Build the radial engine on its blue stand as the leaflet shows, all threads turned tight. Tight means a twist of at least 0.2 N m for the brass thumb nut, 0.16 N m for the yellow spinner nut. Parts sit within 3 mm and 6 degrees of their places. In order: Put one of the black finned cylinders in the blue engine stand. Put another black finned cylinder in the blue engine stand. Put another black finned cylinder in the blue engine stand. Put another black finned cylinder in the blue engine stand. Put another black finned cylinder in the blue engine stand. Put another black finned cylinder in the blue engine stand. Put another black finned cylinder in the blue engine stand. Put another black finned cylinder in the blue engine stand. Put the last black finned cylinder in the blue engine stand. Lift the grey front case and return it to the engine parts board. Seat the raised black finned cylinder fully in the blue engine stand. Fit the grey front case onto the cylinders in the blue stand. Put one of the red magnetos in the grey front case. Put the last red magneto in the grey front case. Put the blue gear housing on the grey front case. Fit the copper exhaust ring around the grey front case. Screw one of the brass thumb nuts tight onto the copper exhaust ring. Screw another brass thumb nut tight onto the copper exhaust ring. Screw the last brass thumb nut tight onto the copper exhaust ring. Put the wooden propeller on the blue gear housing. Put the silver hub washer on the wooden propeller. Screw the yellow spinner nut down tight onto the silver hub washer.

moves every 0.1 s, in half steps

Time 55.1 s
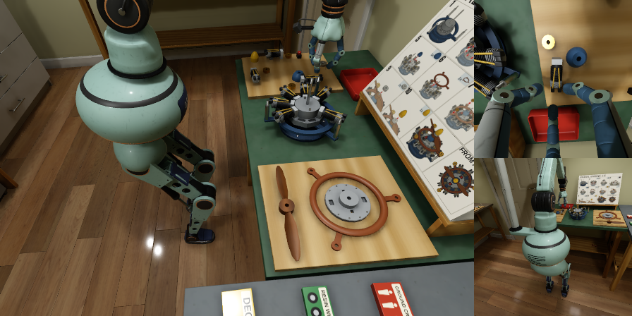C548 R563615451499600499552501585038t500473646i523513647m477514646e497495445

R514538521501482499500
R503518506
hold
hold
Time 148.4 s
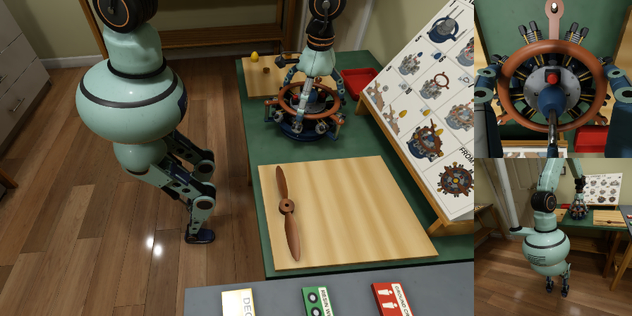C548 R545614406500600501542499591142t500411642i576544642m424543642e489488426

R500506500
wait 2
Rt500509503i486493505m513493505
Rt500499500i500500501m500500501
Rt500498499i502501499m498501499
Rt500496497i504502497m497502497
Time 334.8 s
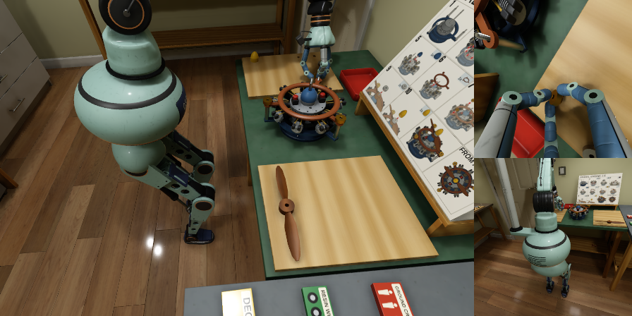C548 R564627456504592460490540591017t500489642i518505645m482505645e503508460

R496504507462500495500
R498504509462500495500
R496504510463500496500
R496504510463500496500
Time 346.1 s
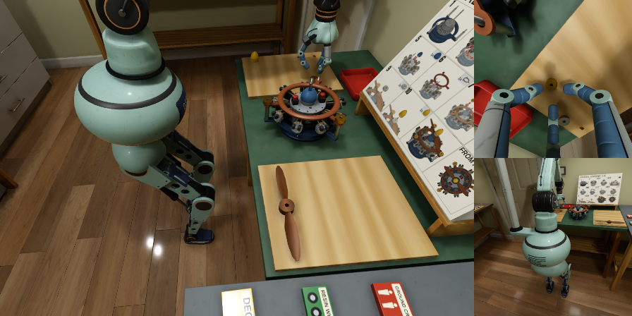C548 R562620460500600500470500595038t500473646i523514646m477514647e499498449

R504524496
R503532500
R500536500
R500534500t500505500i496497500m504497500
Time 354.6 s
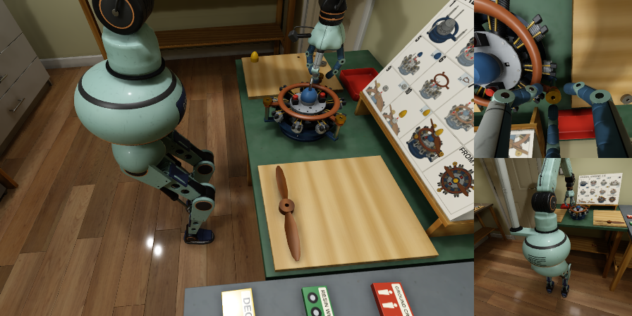C548 R557611431501600500541500591039t500473647i524514647m476514647e491490436

R500500500500382500500t500499500
R500500500500382500500
R500502500500384500500
R500502500500382500500t500507500i494496500m505497500
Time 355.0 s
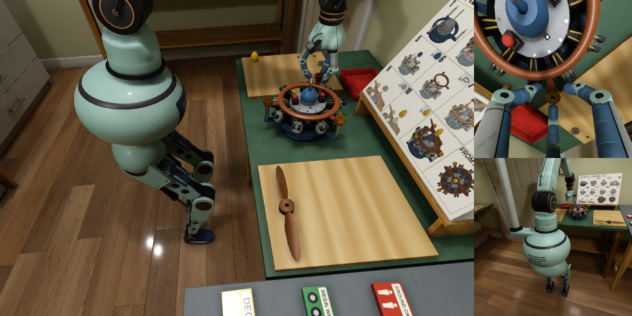C548 R557611431500600500454500589039t500472647i524514647m476514647e491490436

R500502500500384500500t500512500i489493500m510494500
R500502500500392500500t500512500m510494500
R500500500500432500500t500509496i488493494m511493495
Rt500519489i477487484m524486484
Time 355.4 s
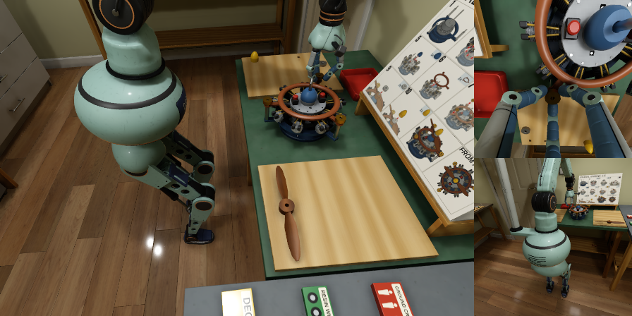C548 R557611431500600500407501536022t500481648i516509647m483509647e492490436

Rt500529480i466480471m536480470
Rt500531480i466480470m537480469
Rt500530479i465480469m537480468
Rt500530480
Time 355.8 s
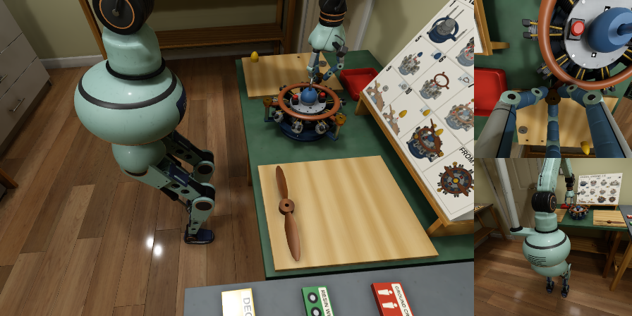C548 R557612431500600500406501535018t500483645i514508645m485509646e492491436

R499498501500526500500
R499498501500574500500m536479468
R499498501500606500500
R499498501500616500500
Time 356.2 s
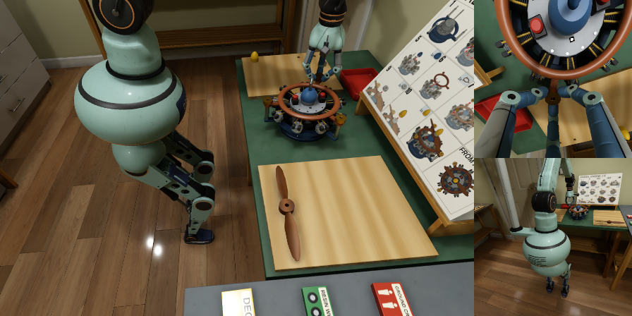C548 R557612431500600500440500580018t500483645i515508645m485509646e492491436

R499498501500618500500
R500498500499618501500
R500498500499618501500
R500498500499618499500
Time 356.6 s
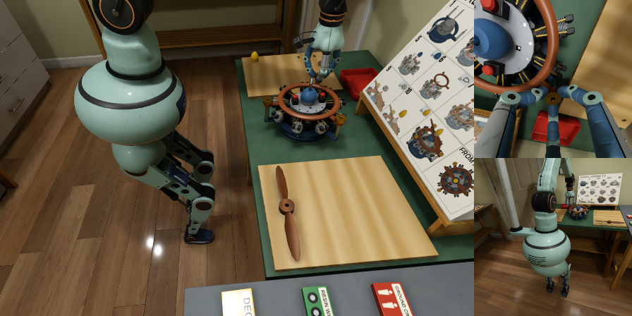C548 R557612431500600500525500597018t500483645i515508645m485509646e492491436

R500498500499618499500
R500498500500618500500
R500498500500618500500
R499498499500618500500
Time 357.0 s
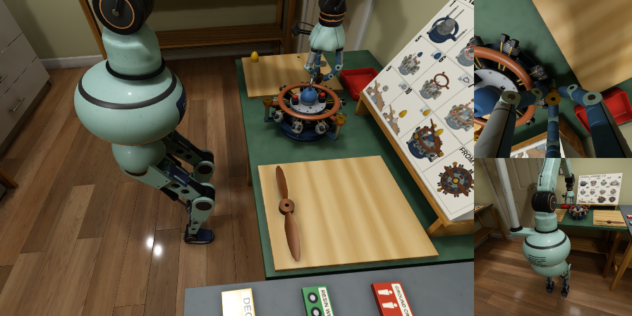C548 R557612431500600500591500541018t500483645i515508645m485509646e492491436

R499498499500618500500
R499498499500616500500
R499498499500620500500
R499498499500618500500
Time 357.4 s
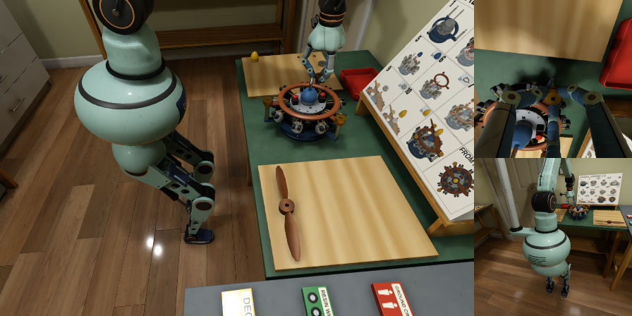C548 R557612431501600500590499456018t500483645i515508645m485510645e492491436

R499498499500618500500
R499498499500618500500
R499498499500616500500
R499498499500618500500
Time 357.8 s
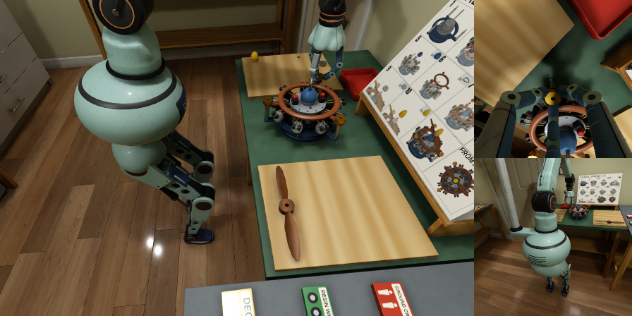C548 R557612431501600500523500403018t500483645i515508645m485509645e492491436

R499498499499618501500
R499498499499620501500
R499498499500620500500
R497498500499618499500m535478468
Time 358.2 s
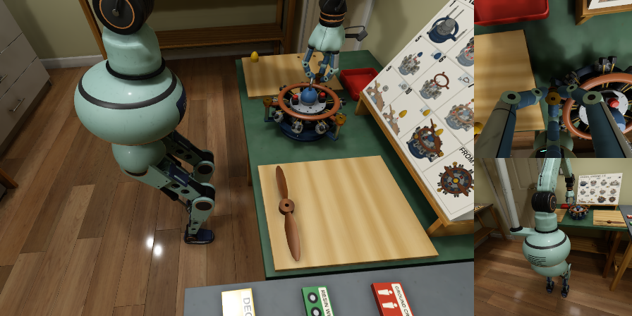C548 R557612431501600500438500421018t500483645i515508645m485509645e492491436

R497498500499616499500
R497498500500618500500
R497496500500592500500t500516492i480489488m521487487
R497494500500544500500t500501500i500499500m501500500
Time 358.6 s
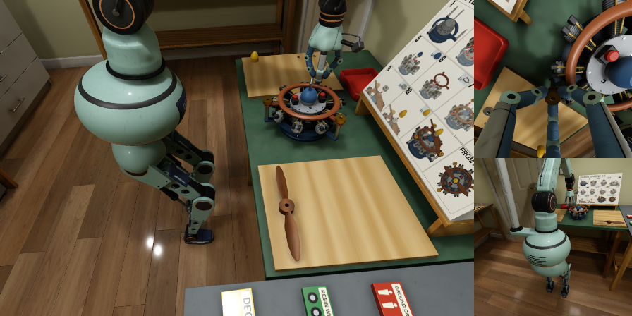C548 R557612431501600499402501483019t500482646i515508646m484509646e492491436

R497494500500484500500t500498500i502501500m499501500
R500492500500426500500t500497500i503502500m497502500
R500494500500392500500t500494499i507504499m494504499
R500498500500384500500t500492500i508505500m493505500
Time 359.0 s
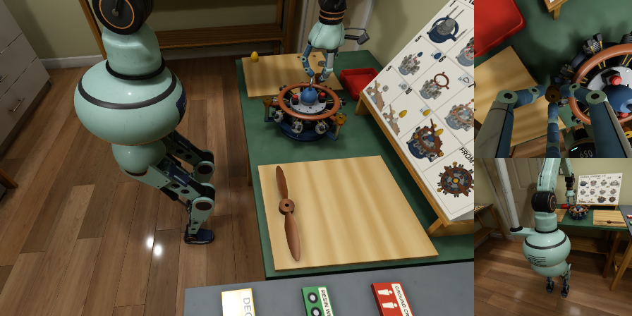C548 R557611431501600499427500432030t500477646i520511646m480511646e491490436

R500500500500384500500t500494500i506504500m494503500
R500500500501384501500i503502501m497502501
R500500500501384501500t500500501m499500501
R500500500500384500500i500500501
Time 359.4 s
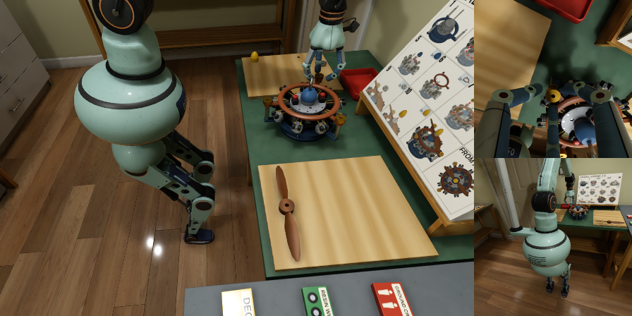C548 R557611431501600500506500400040t500472646i524514646m476514647e491490436

R500500500500384500500
R500500500500382500500
R500500500500382500500
R500500500500382500500
